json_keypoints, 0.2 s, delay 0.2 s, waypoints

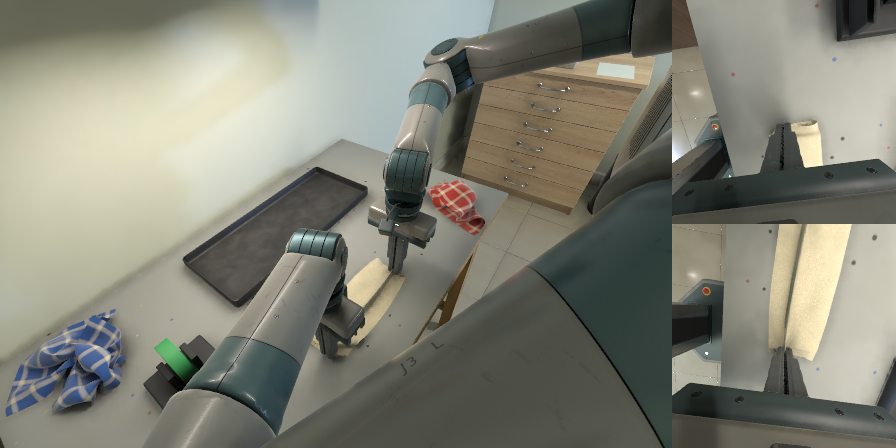R 403 84 800, 1 0 -100, 100 0 1, 3. L 405 327 798, 0 0 -100, 100 0 0, 2. Base. Camera 194 531 1378, 48 -56 -67, -79 -61 -5
{"right": {"points": [402.5, 84.2, 920.1, 391.7, 84.1, 800.1, 414.5, 84.1, 800.2]}, "left": {"points": [404.6, 327.3, 917.7, 416.1, 326.9, 797.7, 393.6, 326.8, 797.6]}, "base": [0.0, 0.0, 0.000]}

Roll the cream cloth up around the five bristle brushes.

{"right": {"points": [410.6, 83.2, 943.3, 398.5, 83.0, 823.4, 421.6, 83.1, 823.3]}, "left": {"points": [413.5, 326.0, 942.0, 422.7, 325.9, 822.0, 402.7, 325.8, 822.1]}, "base": [0.0, -0.2, -0.001]}
